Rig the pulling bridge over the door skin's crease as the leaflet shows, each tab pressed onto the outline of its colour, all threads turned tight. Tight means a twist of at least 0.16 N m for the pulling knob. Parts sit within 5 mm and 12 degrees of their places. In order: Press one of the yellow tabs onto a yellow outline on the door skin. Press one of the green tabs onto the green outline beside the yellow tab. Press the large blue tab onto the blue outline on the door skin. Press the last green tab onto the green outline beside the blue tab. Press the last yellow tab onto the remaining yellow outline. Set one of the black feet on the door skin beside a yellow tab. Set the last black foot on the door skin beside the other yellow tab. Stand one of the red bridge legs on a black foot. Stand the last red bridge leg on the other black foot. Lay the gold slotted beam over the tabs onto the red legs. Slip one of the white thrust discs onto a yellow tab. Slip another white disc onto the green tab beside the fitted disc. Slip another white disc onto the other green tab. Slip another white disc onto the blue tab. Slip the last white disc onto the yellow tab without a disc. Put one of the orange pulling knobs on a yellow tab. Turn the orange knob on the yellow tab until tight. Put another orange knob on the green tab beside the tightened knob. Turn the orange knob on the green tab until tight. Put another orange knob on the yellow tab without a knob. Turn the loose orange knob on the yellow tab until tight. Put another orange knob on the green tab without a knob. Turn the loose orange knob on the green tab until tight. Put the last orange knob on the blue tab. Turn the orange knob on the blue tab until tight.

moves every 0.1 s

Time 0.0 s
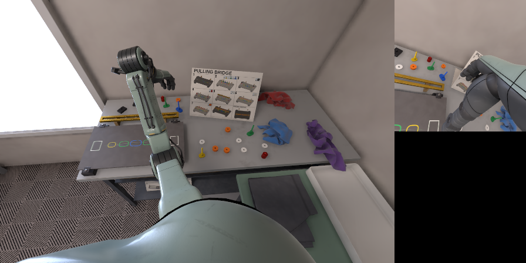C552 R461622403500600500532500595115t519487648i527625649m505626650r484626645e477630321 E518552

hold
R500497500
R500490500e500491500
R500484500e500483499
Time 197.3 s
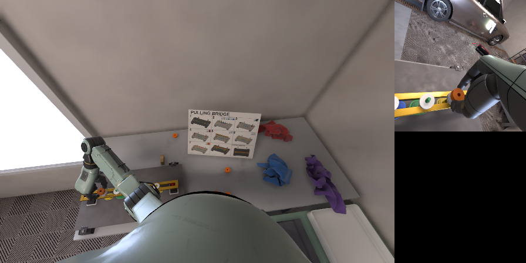C553 R385704318500600500454500411015t520532648i521579650m508553586r486549576e459646290 E510553

R500500500500519500500m500500496r500500497
R501500500500529500500m500500496r500500497
R501500500500537500500m500500496r500501497
R501500500500541501500
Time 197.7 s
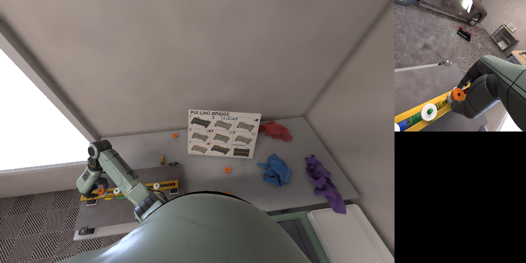C553 R385704318501600500422500437015t519532648i521579650m508553582r486549573e468654283 E510553

R501500500500540501500m500500496r500501497
R501500500500537500500
R501500500501536500500m500500497r500501497
R501500500501534501500m500501498
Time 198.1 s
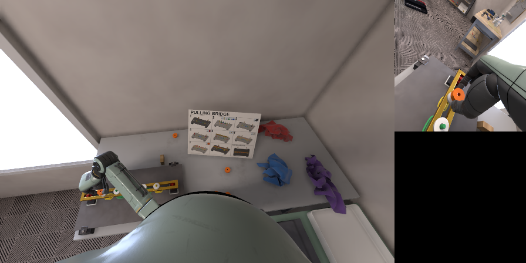C553 R385704318501600499401500484015t518532648i521579650m508553578r486550570e479661271 E510553

R501500500501532501500
R501500500501531500500t504518496m500501499r500501499
R501500500501531500500
R501500499501530500500
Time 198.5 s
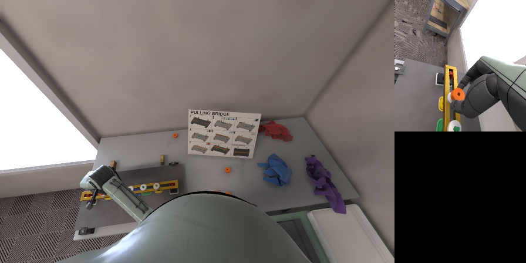C553 R385704318500600500408500539015t519532648i521580650m508554576r486551568e485664263 E510553

R501500499500529500500
R501500499500530500500
R500500499501530500500
R500500499501530499500
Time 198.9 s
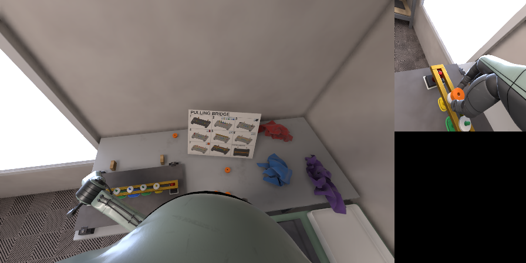C553 R385704318499600500434499575015t519533648i521580650m508554576r486552568e484665259 E510553

R501500499500531499500
R501500499500532500500
R500500499500533499500
R500500499500535499500
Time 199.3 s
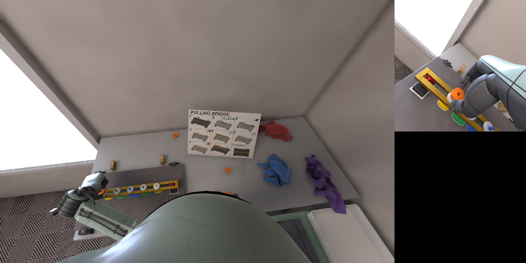C553 R385704318499600500478500598015t520533648i521580650m508554576r486552568e476662259 E510553

R500500499500537499500
R500500499500539499500
R500500499500541499500
R500500499500540499500t502513497i502486497
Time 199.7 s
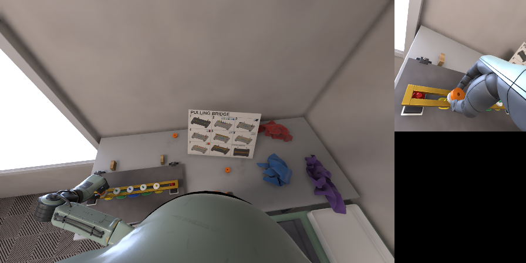C553 R385704318498600500530500595015t520533648i521580650m508554576r486552568e461656262 E510553

R500500499499533499500t501505499i501495499
R500500499499524499500t500499500i500501500
R500500499500513499500
Rt500499500
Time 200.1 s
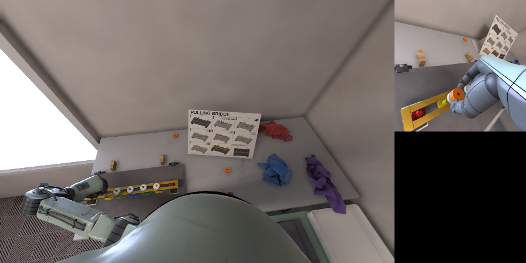C553 R386704318499600501570500572018t519531649i521582650m508554576r486552568e450649266 E510553

R500499500t500499500i499500500
Rt500497500i499502500
Rt500496500i499503500
Rt500497500
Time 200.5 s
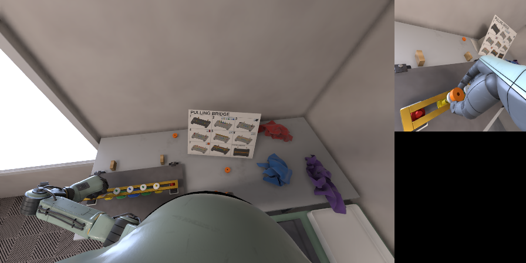C553 R385704318500600501570500572021t519529649i520583650m508554576r486552568e449649266 E510553

Rm500499506r500498505
R500500500500494500500m500500507r500497508
R500500500500483500500m500500507r500497508
R501500500500472500500m500500503r500499506
